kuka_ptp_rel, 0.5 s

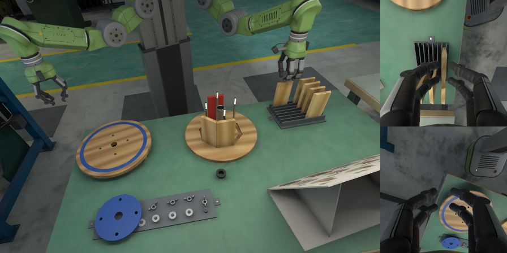R joints 75 -29 83 59 119 149 -52, 175 -557 211, 0 0 -100, -10 99 0, 24, tips 19 -20 147, 18 20 146, -18 20 147, -18 -20 146. L joints 17 -5 50 69 116 153 82, 486 322 176, 0 0 -100, -96 29 0, 16, tips 18 17 147, 18 -16 146, -18 -16 147, -18 17 147. Torso joints 807. Base. Camera 1041 -330 660, -68 25 -68, 42 90 -9

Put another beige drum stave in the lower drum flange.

R: GRIP(24.0)
L: PTP_REL {A1 0.00, A2 0.54, A3 -4.30, A4 2.78, A5 2.84, A6 -3.55, A7 2.96}
L: GRIP(16.2)
